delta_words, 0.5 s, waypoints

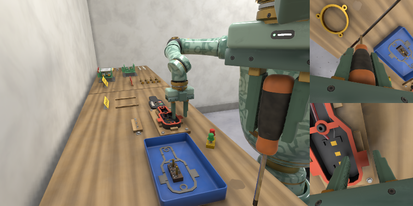R 91 327 705, 1 100 -1, 97 0 23, 41. L 139 112 198, 1 100 0, -68 0 73, 29. Base. Camera 375, -2 35 93, 100 5 0

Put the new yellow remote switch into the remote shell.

R up 13 tipaway 0 open 3 L right 0 close 29 B500500500
